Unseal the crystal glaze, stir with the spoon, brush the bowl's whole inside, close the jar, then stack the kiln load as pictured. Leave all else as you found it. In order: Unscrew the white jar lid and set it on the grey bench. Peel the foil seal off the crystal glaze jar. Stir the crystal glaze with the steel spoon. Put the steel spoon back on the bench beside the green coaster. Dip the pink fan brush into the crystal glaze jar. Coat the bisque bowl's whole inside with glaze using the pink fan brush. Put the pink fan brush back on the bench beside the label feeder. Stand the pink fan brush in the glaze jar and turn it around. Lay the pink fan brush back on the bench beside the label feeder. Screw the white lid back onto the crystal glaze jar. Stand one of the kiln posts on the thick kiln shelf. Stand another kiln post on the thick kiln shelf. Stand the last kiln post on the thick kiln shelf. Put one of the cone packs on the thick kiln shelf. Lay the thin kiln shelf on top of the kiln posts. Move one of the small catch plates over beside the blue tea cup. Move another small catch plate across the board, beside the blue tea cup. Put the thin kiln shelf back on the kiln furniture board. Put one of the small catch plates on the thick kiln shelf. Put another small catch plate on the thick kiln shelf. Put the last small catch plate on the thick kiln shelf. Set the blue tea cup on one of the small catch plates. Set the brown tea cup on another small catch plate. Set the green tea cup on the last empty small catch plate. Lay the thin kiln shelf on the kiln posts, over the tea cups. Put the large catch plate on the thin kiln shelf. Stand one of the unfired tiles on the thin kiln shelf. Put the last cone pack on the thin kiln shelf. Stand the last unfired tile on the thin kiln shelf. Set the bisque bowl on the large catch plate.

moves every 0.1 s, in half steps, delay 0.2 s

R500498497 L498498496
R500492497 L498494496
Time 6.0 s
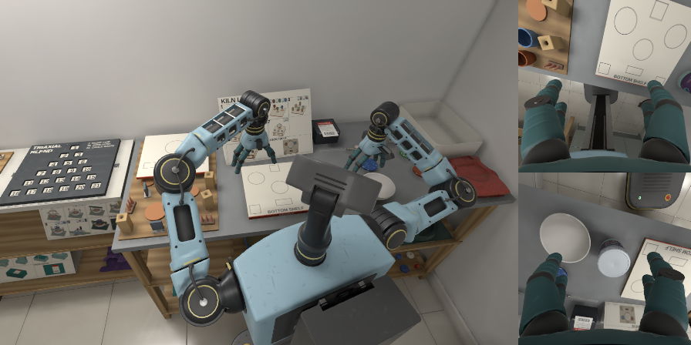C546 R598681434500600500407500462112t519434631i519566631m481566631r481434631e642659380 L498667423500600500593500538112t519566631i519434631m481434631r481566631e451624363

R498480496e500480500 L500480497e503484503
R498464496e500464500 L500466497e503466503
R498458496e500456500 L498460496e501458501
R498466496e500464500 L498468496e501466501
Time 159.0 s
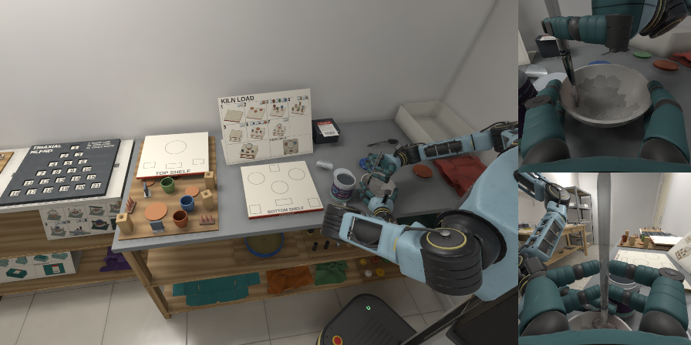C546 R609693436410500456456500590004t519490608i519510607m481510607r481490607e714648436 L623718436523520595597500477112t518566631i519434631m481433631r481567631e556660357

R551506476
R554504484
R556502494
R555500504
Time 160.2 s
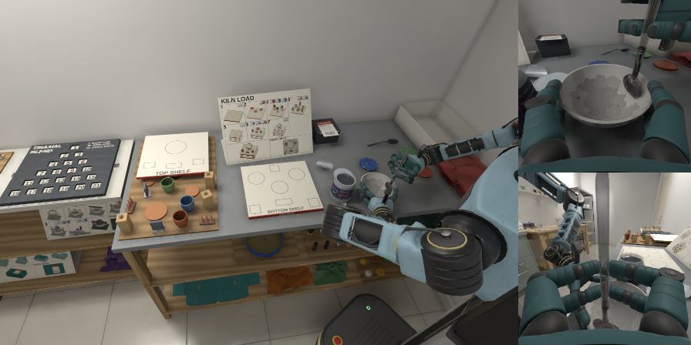C546 R633693443411500455455500589004t519490608i519510607m481510608r481490607e723639433 L623718436523521595597500477112t518566631i519434631m481433631r481567631e556660357

R459506531
R449506524
R444506514
R444502506
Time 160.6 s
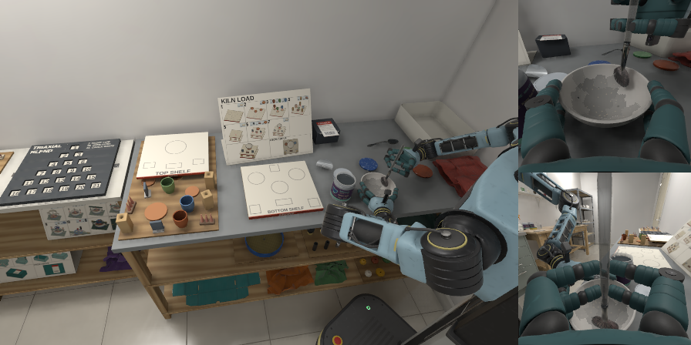C546 R629694449411499455455500589004t519490607i519510608m481510608r481490608e718644435 L623718436523521595597500477112t518566631i519434631m481433631r481567631e556660357

R447500493501500499500 Lt500499500
R455494484
R479482473
R504468463 Lt499500501
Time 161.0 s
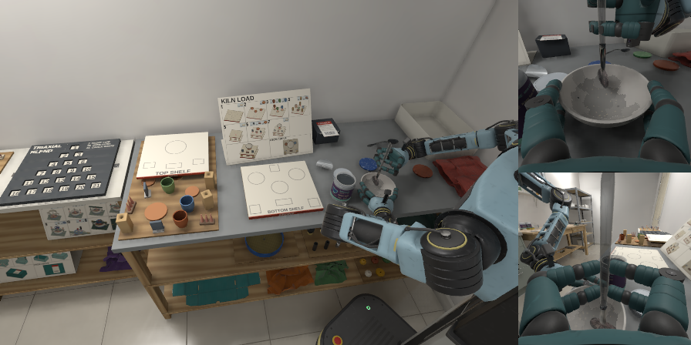C546 R618694449411499455455500589004t519490608i519510608m481510608r481489607e714648436 L623718436523521595597500477112t519566631i519434631m481433631r481567631e556660357

R523448456
R527438457
R518452471
hold
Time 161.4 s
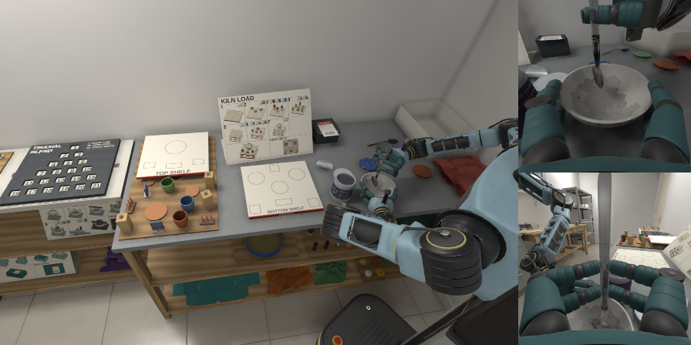C546 R620687443411500455455500589004t519490608i519510608m481510608r481490607e720640435 L623718436523520595597500477112t519566631i519434631m481433631r481567631e556660357

Li500502500
R500498497
Lt498499500
hold
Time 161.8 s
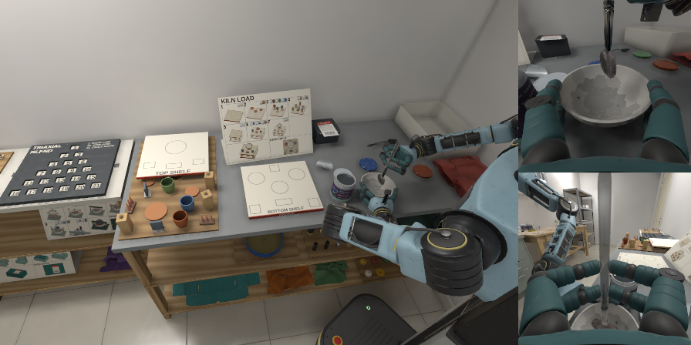C546 R621684441411500455455500589004t519490608i519510608m481510608r481490607e722638434 L623718436523521595597500477112t519566632i519434631m481433631r481567631e556660357

Lt498499499
hold
Li500501501
hold
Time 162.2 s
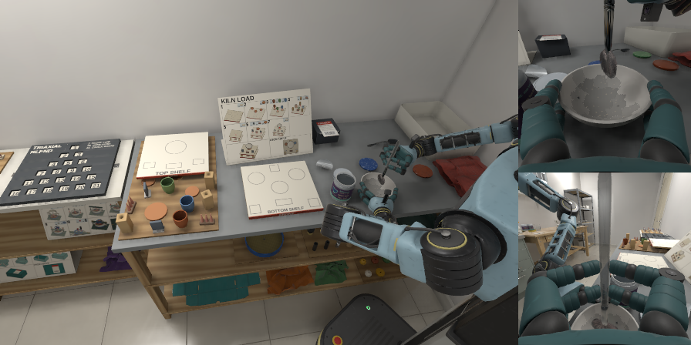C546 R621684441411500455455500589004t519490608i519510608m481510608r481490607e722638434 L623718436523521595597500477112t518566631i519434631m481433631r481567631e556660357

hold
hold
Lt499500501i500502501
hold
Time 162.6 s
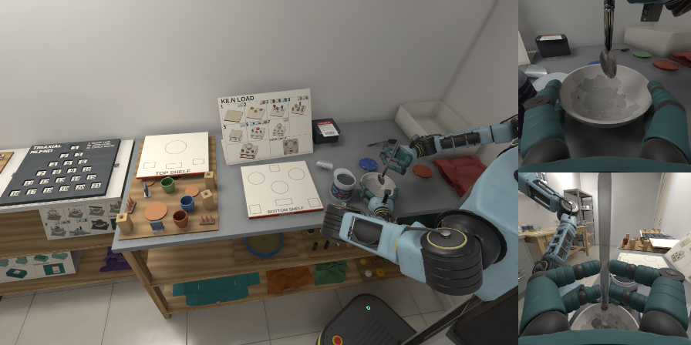C546 R621684441411500455455500589004t519490608i519510608m481510608r481490607e722638434 L623718436523521595597500477112t518566630i519434631m481433631r481567631e556660357

hold
hold
hold
hold
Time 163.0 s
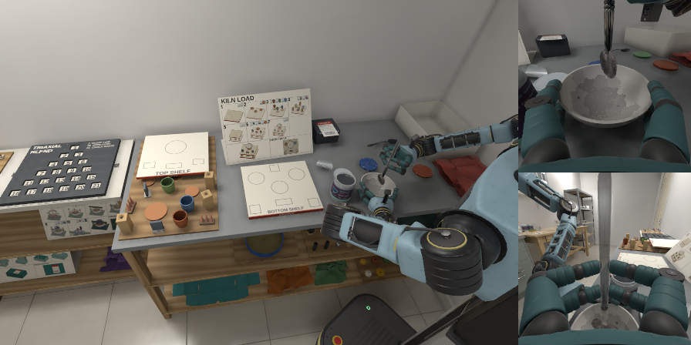C546 R621684441411500455455500589004t519490608i519510608m481510608r481490607e722638434 L623718436523521595597500477112t518566631i519434631m481433631r481567631e556660357

hold
hold
Lt499499500
hold
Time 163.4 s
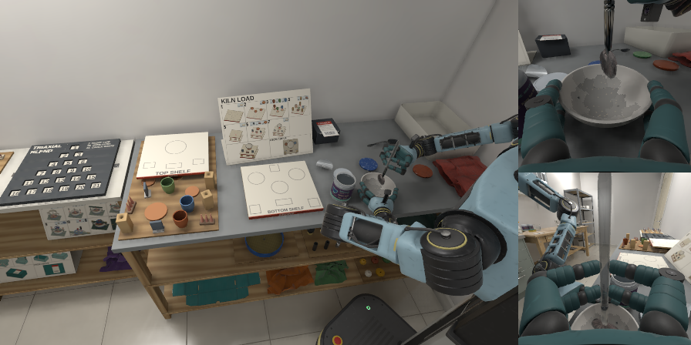C546 R621684441411500455455500589004t519490608i519510608m481510608r481490607e722638434 L623718436523521595597500477112t518566631i519434631m481433631r481567631e556660357

hold
Rm500492494r500509494
hold
hold
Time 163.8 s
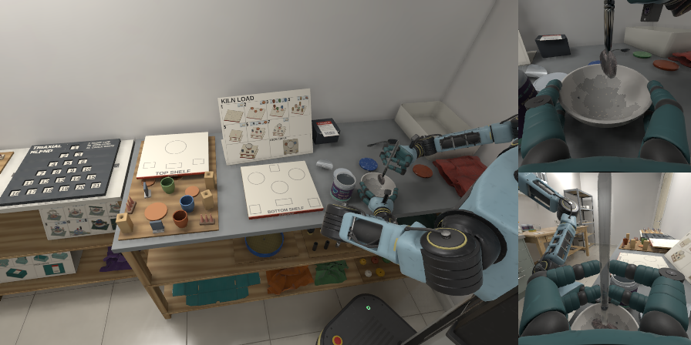C546 R621684441411500455455500589004t519490608i519510608m481510608r481490607e722638434 L623718436523521595597500477112t518566631i519434631m481433631r481567631e556660357

hold
hold
hold
hold
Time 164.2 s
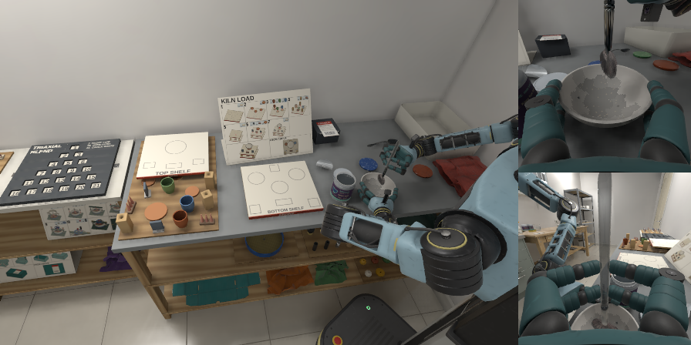C546 R621684441411500455455500589004t519490608i519510608m481510608r481490607e722638434 L623718436523521595597500477112t518566631i519434631m481433631r481567631e556660357

Lt500500501
hold
hold
Lt499499500
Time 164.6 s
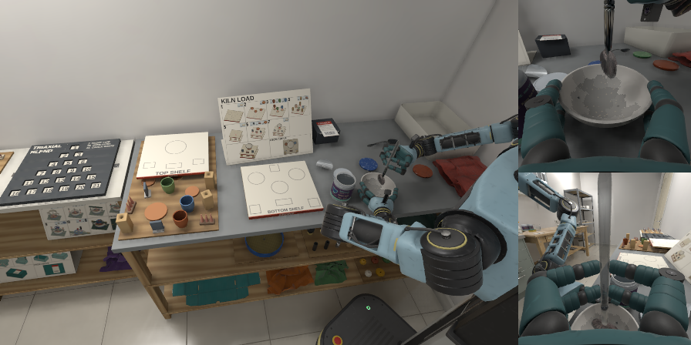C546 R621684441411500455455500589004t519490608i519510608m481510608r481490607e722638434 L623718436523521595597500477112t519566631i519434631m481433631r481567631e556660357

hold
hold
hold
hold
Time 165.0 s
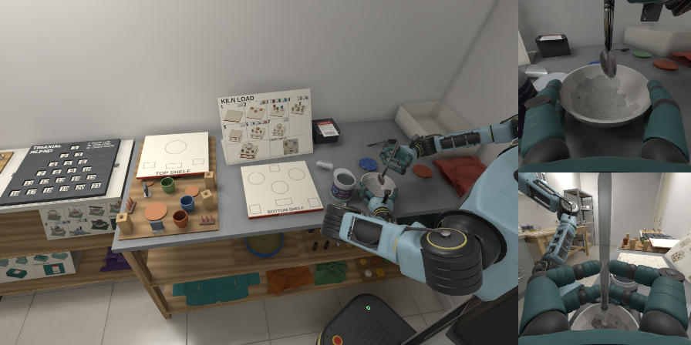C546 R621684441411500455455500589004t519490608i519510608m481510608r481490607e722638434 L623718436523521595597500477112t519566631i519434631m481433631r481567631e556660357

hold
hold
Li500502500
Lt498499500
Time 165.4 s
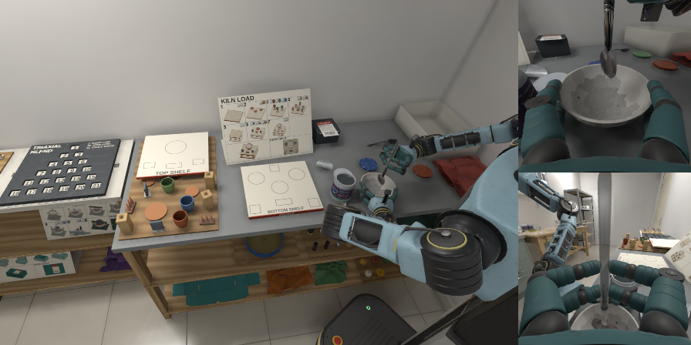C546 R621684441411500455455500589004t519490608i519510608m481510608r481490607e722638434 L623718436523521595597500477112t519566631i519434631m481433631r481567631e556660357

hold
hold
Lt498500500
hold
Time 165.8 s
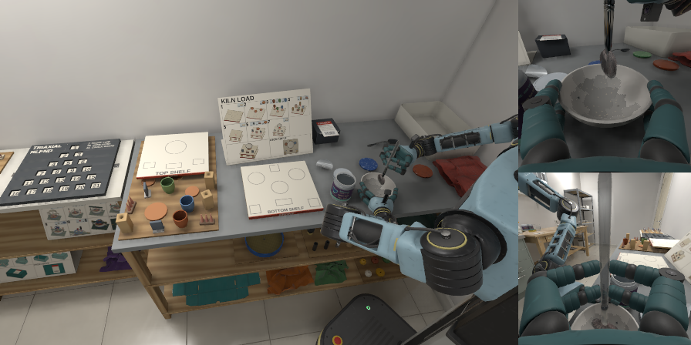C546 R621684441411500455455500589004t519490608i519510608m481510608r481490607e722638434 L623718436523521595597500477112t519566631i519434631m481433631r481567631e556660357

Li500502501
hold
Lt499499500
hold
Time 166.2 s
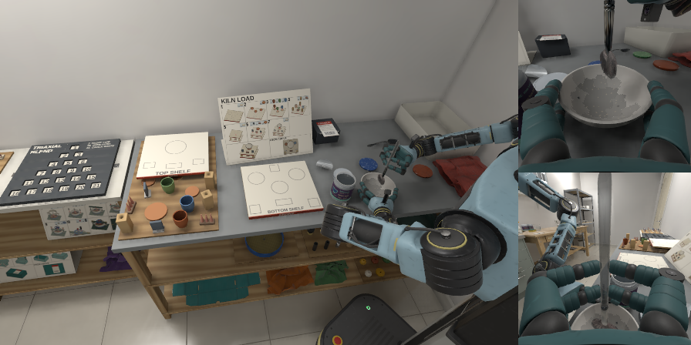C546 R621684441411500455455500589004t519490608i519510608m481510608r481490607e722638434 L623718436523521595597500477112t518566631i519434631m481433631r481567631e556660357

hold
hold
hold
Li500501501
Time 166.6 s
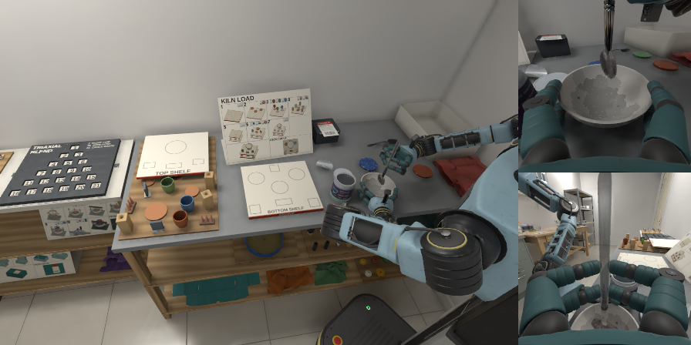C546 R621684441411500455455500589004t519490608i519510608m481510608r481490607e722638434 L623718436523521595597500477112t518566631i519434631m481433631r481567631e556660357

hold
hold
Li500502501
Lt500500501
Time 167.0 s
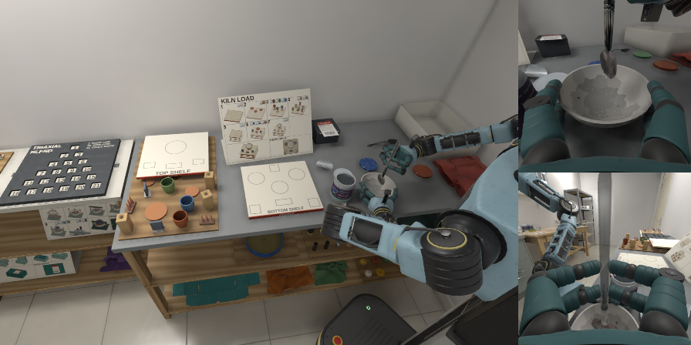C546 R621684441411500455455500589004t519490608i519510608m481510608r481490607e722638434 L623718436523521595597500477112t518566631i519434631m481433631r481567631e556660357

Li500502501
hold
hold
hold
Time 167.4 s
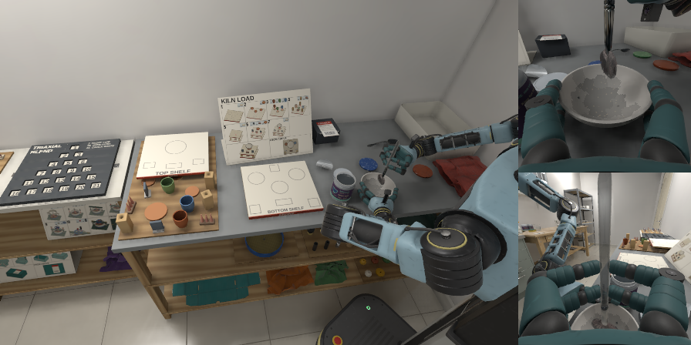C546 R621684441411500455455500589004t519490608i519510608m481510608r481490607e722638434 L623718436523521595597500477112t519566631i519434631m481433631r481567631e556660357

Lt499499500
hold
hold
hold
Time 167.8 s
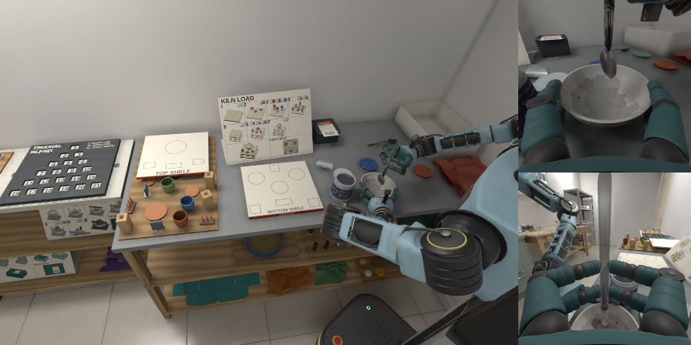C546 R621684441411500455455500589004t519490608i519510608m481510608r481490607e722638434 L623718436523521595597500477112t519566631i519434631m481433631r481567631e556660357

Lt498500500
hold
hold
hold
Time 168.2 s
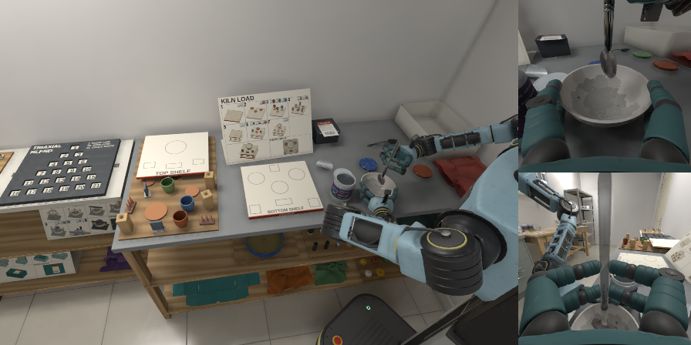C546 R621684441411500455455500589004t519490608i519510608m481510608r481490607e722638434 L623718436523521595597500477112t519566631i519434631m481433631r481567631e556660357

hold
Li500502500
hold
Lt499499499
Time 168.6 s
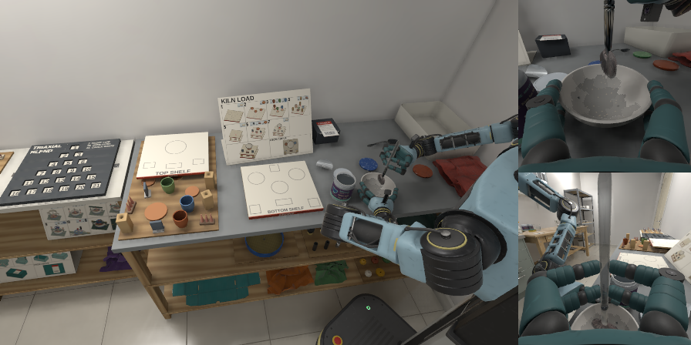C546 R621684441411500455455500589004t519490608i519510608m481510608r481490607e722638434 L623718436523521595597500477112t518566631i519434631m481433631r481567631e556660357

hold
hold
hold
Lt499500501
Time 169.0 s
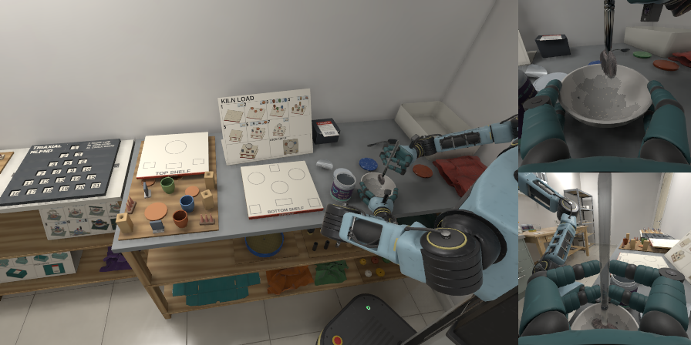C546 R621684441411500455455500589004t519490608i519510608m481510608r481490607e722638434 L623718436523521595597500477112t518566630i519434631m481433631r481567631e556660357

hold
hold
hold
hold
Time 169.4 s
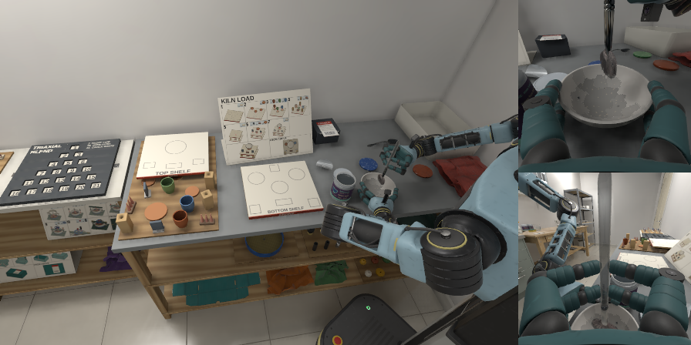C546 R621684441411500455455500589004t519490608i519510608m481510608r481490607e722638434 L623718436523521595597500477112t518566631i519434631m481433631r481567631e556660357

hold
hold
Li500501501
hold
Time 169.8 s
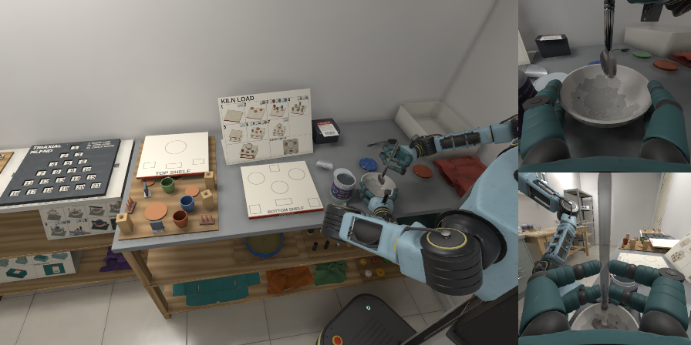C546 R621684441411500455455500589004t519490608i519510608m481510608r481490607e722638434 L623718436523521595597500477112t518566631i519434631m481433631r481567631e556660357

hold
Li500502501
hold
Lt499499501
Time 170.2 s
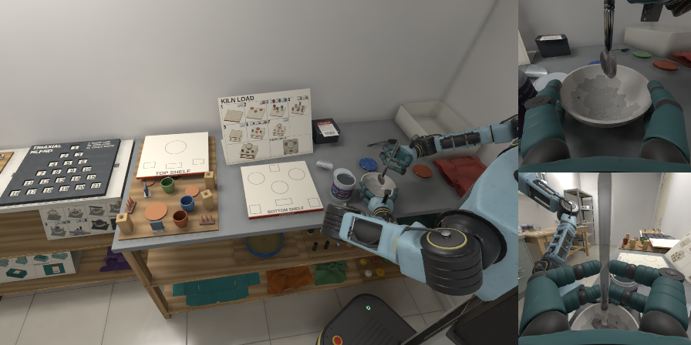C546 R621684441411500455455500589004t519490608i519510608m481510608r481490607e722638434 L623718436523521595597500477112t518566631i519434631m481433631r481567631e556660357

hold
hold
Lt499499500
hold
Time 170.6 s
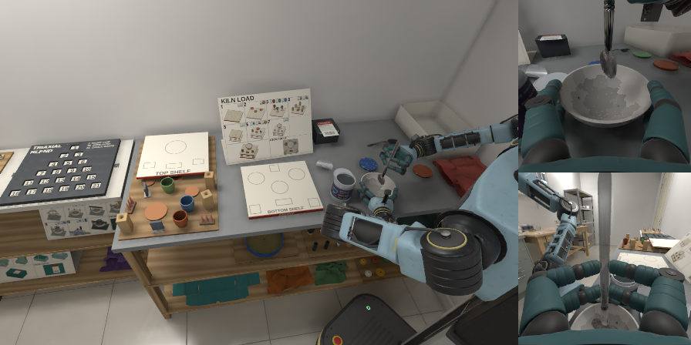C546 R621684441411500455455500589004t519490608i519510608m481510608r481490607e722638434 L623718436523521595597500477112t519566632i519434631m481433631r481567631e556660357

hold
hold
hold
hold
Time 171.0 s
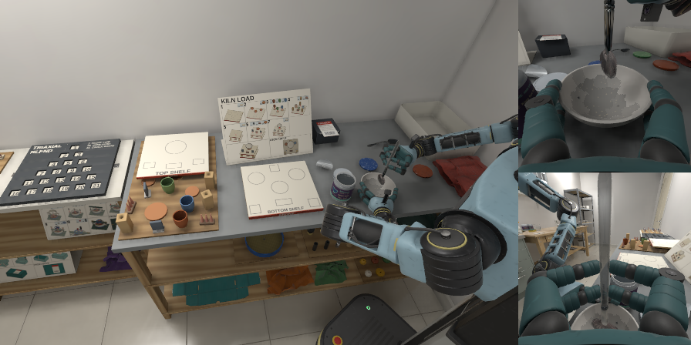C546 R621684441411500455455500589004t519490608i519510608m481510608r481490607e722638434 L623718436523521595597500477112t519566631i519434631m481433631r481567631e556660357

hold
hold
hold
hold
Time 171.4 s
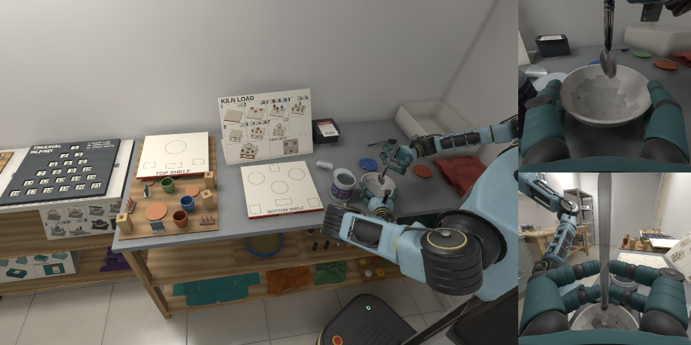C546 R621684441411500455455500589004t519490608i519510608m481510608r481490607e722638434 L623718436523521595597500477112t519566631i519434631m481433631r481567631e556660357

hold
hold
Lt499500500
hold
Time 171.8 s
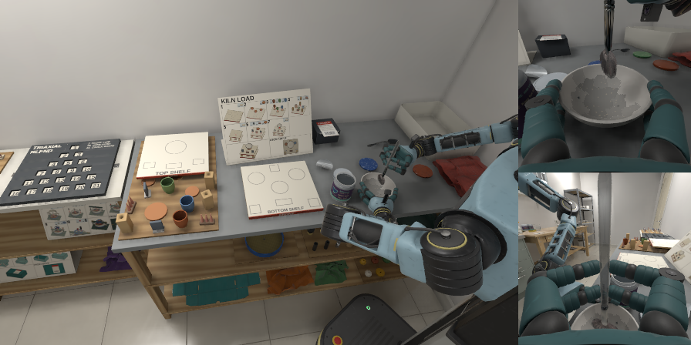C546 R621684441411500455455500589004t519490608i519510608m481510608r481490607e722638434 L623718436523521595597500477112t519566631i519434631m481433631r481567631e556660357

hold
hold
hold
hold
